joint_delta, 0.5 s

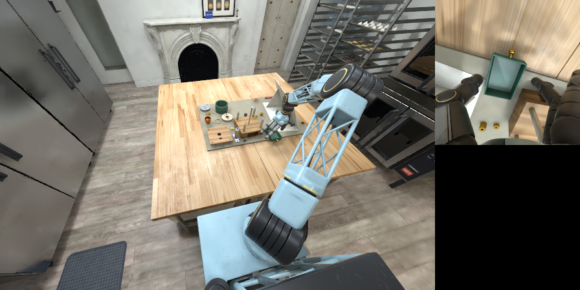R joints 51 54 25 84 -25 48 -122, 697 -437 992, 1 2 -100, -25 97 2, 102, tips 0 -64 176, 30 125 157, 0 62 178, -30 125 157. Torso joints 647. Base. Camera 15 186 1793, 62 -14 -77, -22 -98 0

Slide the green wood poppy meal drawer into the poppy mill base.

R479504480480506507551499t500500500i500500501m500500500r500500500 B500500500
